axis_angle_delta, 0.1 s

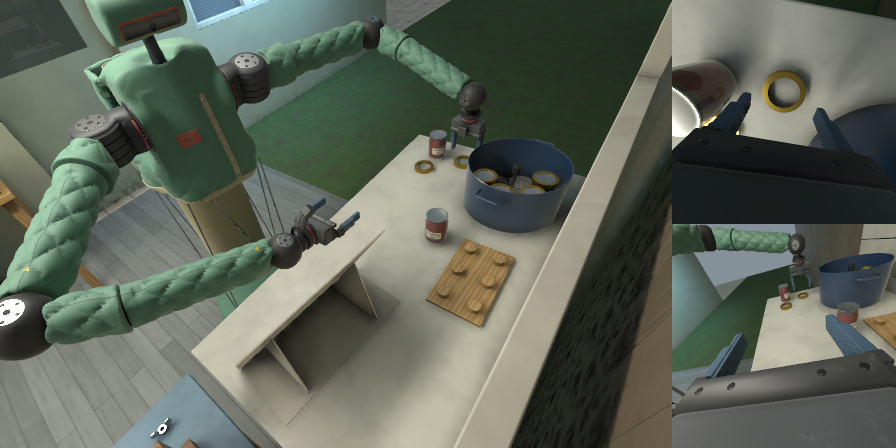R 602 139 992, -17 98 -14, 99 17 0, 110. L 596 771 847, 0 0 -100, 100 7 0, 87. Base. Camera 1180 -261 1621, -60 40 -70, 66 74 -14

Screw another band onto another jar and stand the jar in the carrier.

right rotation: -0.01 -0.01 1.00 0.2; gripper: 11.0
left position: -0.1 0.0 -0.7; rotation: -0.07 0.19 0.98 0.4
